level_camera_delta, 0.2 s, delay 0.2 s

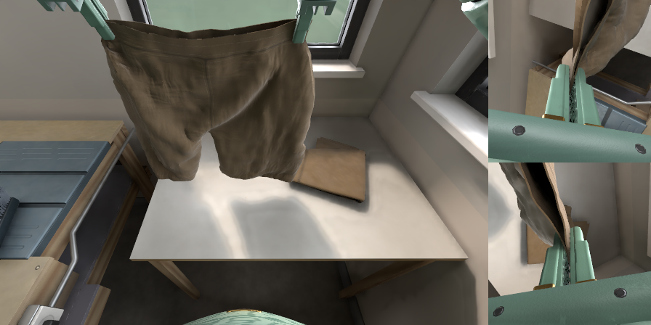R 102 113 427, 1 91 42, 1 -42 91, 4. L -252 106 423, -1 90 44, -1 44 -90, 4. Base. Head 0 48. Camera 616, 0 74 67, 100 0 0

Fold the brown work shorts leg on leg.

R500500501500500500502 L499500502500500500496 B500500500 E500500
